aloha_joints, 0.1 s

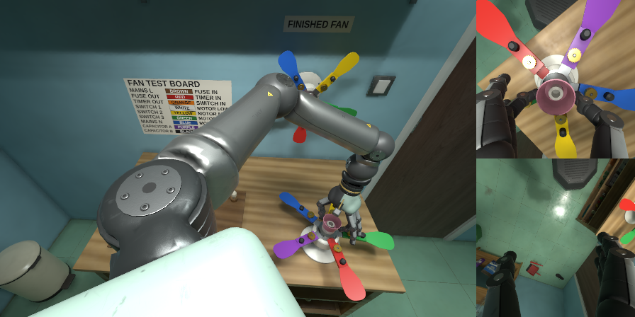R joints -37 144 47 102 -75 38 54, 522 -270 459, 0 0 -100, 0 100 0, 126, tips 0 -75 145, 23 74 147, 0 74 147, -23 74 147. L joints 94 40 -116 84 -69 14 64, 540 273 157, -15 -8 -99, -34 94 -3, 49, tips 0 35 145, 23 -78 145, 0 -32 146, -23 -82 144. Torso joints 877. Base. Head 64 42. Camera 93 75 790, 32 66 -67, 90 -44 0
[1.634, 0.693, -2.031, 1.465, -1.202, 0.252, 1.120, 0.39, 0.000, 0.035, 0.145, 0.023, -0.078, 0.145, 0.000, -0.032, 0.146, -0.023, -0.082, 0.144, -0.650, 2.507, 0.816, 1.777, -1.313, 0.659, 0.951, 1.00, 0.000, -0.075, 0.145, 0.023, 0.074, 0.147, 0.000, 0.074, 0.147, -0.023, 0.074, 0.147, 0.877, 0.000, 0.000, 0.000, 1.114, 0.739]

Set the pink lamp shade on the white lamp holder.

[1.637, 0.700, -2.029, 1.482, -1.200, 0.237, 1.130, 0.40, 0.000, 0.037, 0.145, 0.023, -0.078, 0.145, 0.000, -0.033, 0.146, -0.023, -0.082, 0.144, -0.649, 2.507, 0.816, 1.778, -1.313, 0.659, 0.951, 1.00, 0.000, -0.075, 0.145, 0.023, 0.074, 0.147, 0.000, 0.074, 0.147, -0.023, 0.074, 0.147, 0.877, 0.000, 0.000, 0.000, 1.113, 0.739]
